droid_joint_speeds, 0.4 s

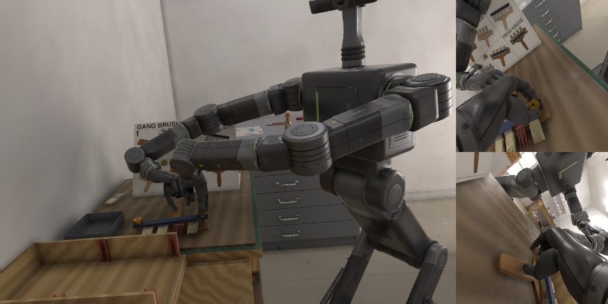R joints 76 44 -95 44 144 -104 -146, 461 -310 46, 1 47 -88, -72 61 32, 20, tips 14 23 124, 15 71 125, 6 43 74, -10 40 66, -21 39 60. L joints 79 -10 -85 47 111 -71 -69, 445 -181 65, 0 0 -100, 49 87 0, 21, tips 15 -28 125, 23 -63 126, 6 -65 126, -10 -40 66, -22 -39 60. Torso joints 330. Base. Camera 822 660 473, -48 -84 -25, -85 52 -10

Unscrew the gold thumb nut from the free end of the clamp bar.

[0.00, 0.00, 0.00, 0.00, 0.00, 0.00, 0.00, 0.70, -0.002, -0.001, -0.001, 0.000, 0.000, 0.000, 0.000, 0.000, 0.000, 0.000, 0.000, 0.000, 0.000, 0.000, 0.000, 0.00, 0.00, 0.00, 0.00, 0.00, 0.00, 0.00, 0.95, 0.003, -0.020, -0.007, -0.002, 0.006, -0.004, 0.000, 0.012, -0.004, 0.000, 0.000, -0.008, 0.002, 0.000, -0.006, 0.000, 0.000, 0.000, 0.000]
